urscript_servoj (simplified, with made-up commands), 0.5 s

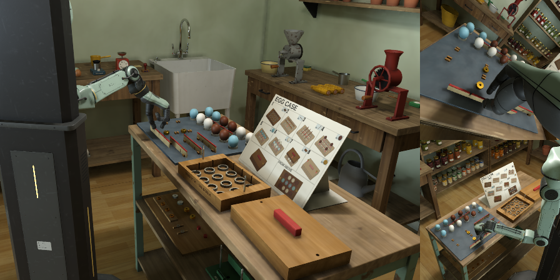R joints 26 -7 107 -26 -73 45, 437 -250 69, 0 0 -100, 36 -93 0, 6, tips 20 38 149, 21 74 150, 8 53 89, -13 48 80. Torso joints 834. Base. Camera -1223 -587 674, 93 6 -37, 8 -100 4
servoj([0.4486, -0.1291, 1.8658, -0.4471, -1.2673, 0.7888])
rq_move(242)
set_thumb([0.020, 0.038, 0.149])
set_index([0.021, 0.074, 0.150])
set_middle([0.008, 0.053, 0.089])
set_ring([-0.013, 0.048, 0.080])
set_torso([0.834])
set_base([0.000, 0.000, 0.0000])

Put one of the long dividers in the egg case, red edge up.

servoj([0.4526, -0.1315, 1.7874, -0.4579, -1.1936, 0.8219])
rq_move(255)
set_thumb([0.020, 0.045, 0.149])
set_index([0.022, 0.069, 0.150])
set_middle([0.007, 0.052, 0.089])
set_base([0.000, 0.000, -0.0002])
